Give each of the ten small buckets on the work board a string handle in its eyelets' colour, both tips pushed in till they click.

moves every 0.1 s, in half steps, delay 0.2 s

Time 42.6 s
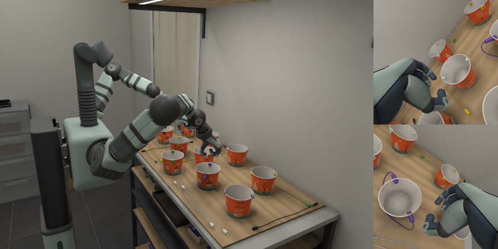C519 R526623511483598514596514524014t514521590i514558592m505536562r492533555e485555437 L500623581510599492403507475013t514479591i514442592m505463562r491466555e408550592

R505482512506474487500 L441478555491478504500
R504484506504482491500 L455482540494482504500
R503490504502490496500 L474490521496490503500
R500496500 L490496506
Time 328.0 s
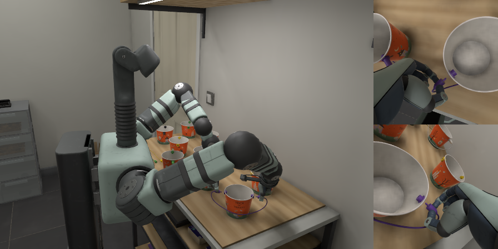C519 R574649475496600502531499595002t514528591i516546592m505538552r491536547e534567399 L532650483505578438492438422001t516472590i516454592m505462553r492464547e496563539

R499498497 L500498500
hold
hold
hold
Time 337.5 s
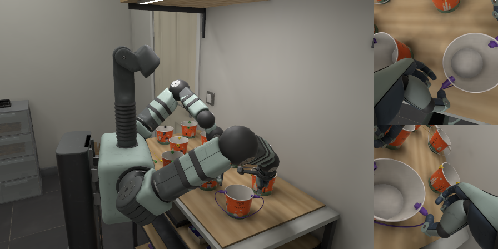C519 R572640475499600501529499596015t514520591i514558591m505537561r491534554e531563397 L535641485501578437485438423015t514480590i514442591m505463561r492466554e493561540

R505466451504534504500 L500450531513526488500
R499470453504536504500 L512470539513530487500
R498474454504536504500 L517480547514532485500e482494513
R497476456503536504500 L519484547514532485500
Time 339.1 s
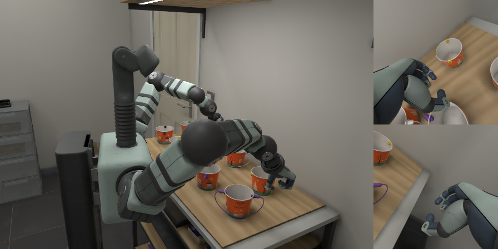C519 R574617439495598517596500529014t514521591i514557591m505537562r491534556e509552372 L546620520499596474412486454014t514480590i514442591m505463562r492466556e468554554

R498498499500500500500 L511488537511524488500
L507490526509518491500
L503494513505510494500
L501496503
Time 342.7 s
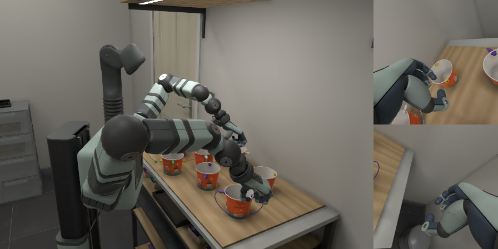C519 R552617421500598517600500499014t514521591i514557591m505537562r491534556e470551376 L554617518501598482400501497014t514480590i514442591m505463562r492466556e477559571

L503516575497462496500
L502516577497462496500
L504516576497460496500
L504518576497460496500
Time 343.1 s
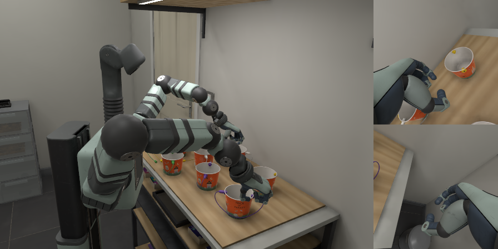C519 R552617421500598517600500499014t514521591i514557591m505537562r491534556e470551376 L554620531507598481403502475014t514480590i514442591m505463562r492466556e474561575

L503518575499462497500
L503518575499462497500
L505516574497462496500e504518511
L504518576497460496500
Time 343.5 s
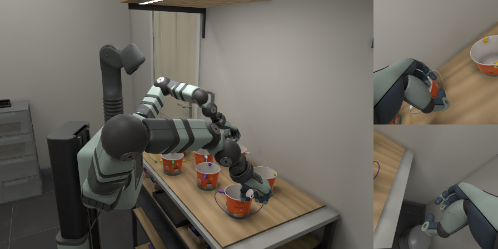C519 R552617421500598517600500499014t514521591i514557591m505537562r491534556e470551376 L556625549515597483416504446014t514480590i514442591m505463562r492466556e473564578

L503518575497460496500
L503516573497462496500
L503516573497462496500
L505516574499462497500
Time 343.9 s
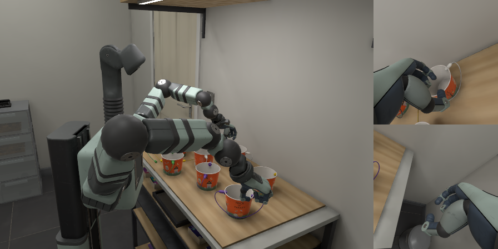C519 R552617421500598517600500499014t514521591i514557591m505537562r491534556e470551376 L557629566522597486435504424014t514480590i514442591m505463562r492466556e473567580

L503516573499462497500
L503516573498462495500
L503518573498460495500
L503518573497460496500
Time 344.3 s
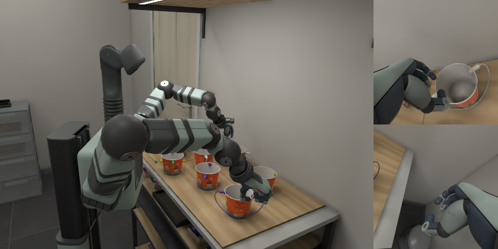C519 R552617421500598517600500499014t514521591i514557591m505537562r491534556e470551376 L559633581527596492458504409014t514480590i514442591m505463562r492466556e475569580

L506516572497462496500e532498480
L506516572499462497500e535502480
L505516574499462497500
L503518573497462496500
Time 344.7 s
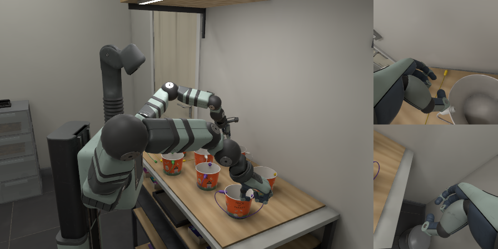C519 R552617421500598517600500499014t514521591i514557591m505537562r491534556e470551376 L560637598531595498486503401014t514480590i514442591m505463562r492466556e480570578

L504516572497462496500
L504514567499464497500
L503512555499470497500
L502508541499478497500
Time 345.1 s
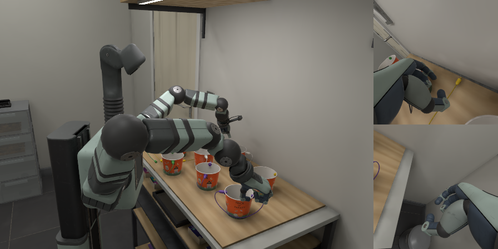C519 R552617421500598517600500499014t514521591i514557591m505537562r491534556e470551376 L561641614533594505514501401014t514480590i514442591m505463562r492466556e488574575

L500502522499488497500
L496498507
hold
hold
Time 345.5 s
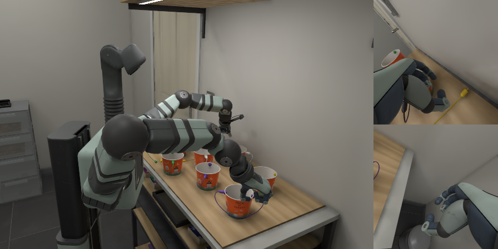C519 R552617421500598517600500499014t514521591i514557591m505537562r491534556e470551375 L562642621533594509527500404014t514480590i514442591m505463562r492466556e495578572

hold
hold
L507524499
L514550498502500501500
L524574501
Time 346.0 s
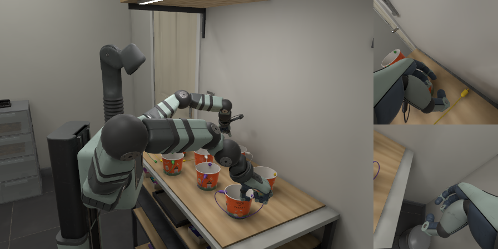C519 R552617421500598517600500499014t514521591i514557591m505537562r491534556e470551375 L562642621533594509527500404014t514480590i514442591m505463562r492466556e494578572

L530584504
L526580506
L519568507
L511550505
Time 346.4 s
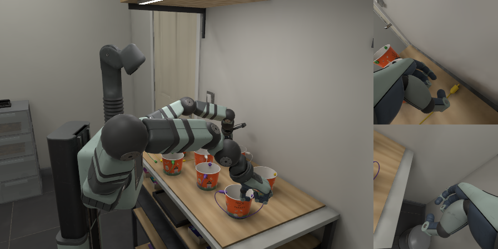C519 R552617421500598517600500499014t514521591i514557591m505537562r491534556e470551376 L567656622532594510527501404014t514480590i514442591m505463562r492466556e502588569

L505534503
L500516500
L496504498
hold
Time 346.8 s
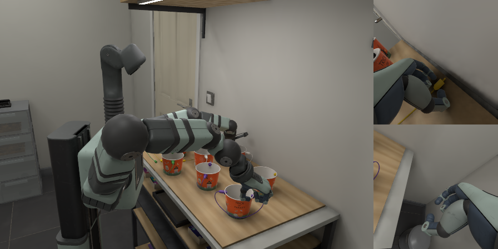C519 R552617421500598517600500499014t514521591i514557591m505537562r491534556e470551375 L570668624532594510528501404014t514480590i514442591m505463562r492466556e507598565

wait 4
L497496496
hold
hold
hold
Lt500497500i500503500
Lt501496500i501505500
Lt501496500
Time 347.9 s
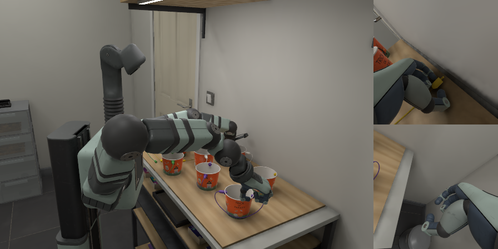C519 R552617421500598517600500499014t514521591i514557591m505537562r491534556e470551375 L571669623533594510527501404014t514479590i514442591m505463562r492466556e507599565

Li501505500
Lt500498500i500505500
Lt500498500i500505500
Lt500497500i500505500
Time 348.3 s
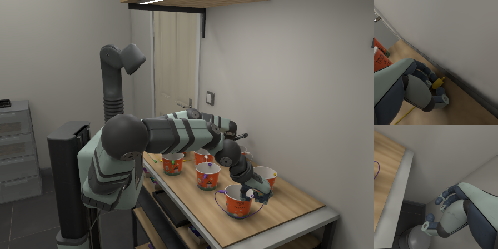C519 R552617421500598517600500499014t514521591i514557591m505537562r491534556e470551375 L571669624533594510527501404007t515475591i515448591m505463562r492466556e507599565

Lt500497500i501505500
Lt500501500i500501500
Lt501497498i501504498m500500499r500500499
Lt501492496i501507495m500500497r500500497
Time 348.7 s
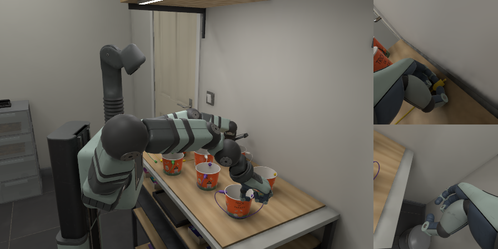C519 R552617421500598517600500499014t514521591i514557591m505537562r491534556e470551375 L571669624533594510527501404003t515473591i515452592m506463562r492466556e507599565

Lt501489494i502509493
R499498506497498496500 L496490498i502508495m500500497
R500496518491492491500 L495480497t501489495i502510494m500500497r500500498
R502496532484486487500 L487460495r500500498
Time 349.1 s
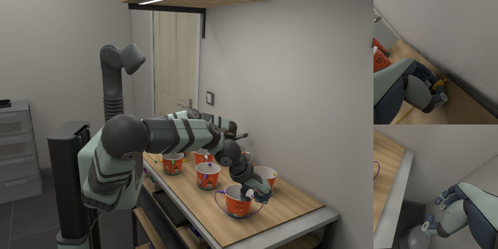C519 R552617421500599517600500499014t514521591i514557591m505537562r491534556e470551375 L571669623533594510527501404001t515472590i516453591m506463560r492466553e507599565

R504494545479482483500 L476436490m500500497r500500498
R505492552479480480500 L471412487r500500498
R504492554478478478500 L471394486
R504492549478478478500 L480386486501502494500m500500498r500500498
